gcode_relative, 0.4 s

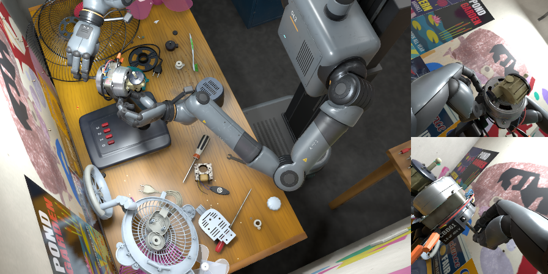R 766 -61 400, 36 37 -86, 46 73 50, 2, tips 16 37 123, 24 56 125, 6 55 124, -14 43 56. L 695 22 369, 67 -67 33, -62 -74 -25, 0, tips 17 -34 108, 25 -56 109, 6 -44 75, -13 -40 67. Base. Camera 675 587 1384, -16 -35 -93, -94 33 4

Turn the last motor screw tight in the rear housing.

T1 G91 G1 X0.0 Y0.0 Z0.0 A0.0 B0.0 C0.0 S0.0
T2 G91 G1 X1.1 Y-1.3 Z-0.6 A1.0 B2.5 C1.8 S0.0
T2 M100 (thumb) -0.3 -2.3 -0.2
T2 M100 (index) 0.4 1.0 -0.6
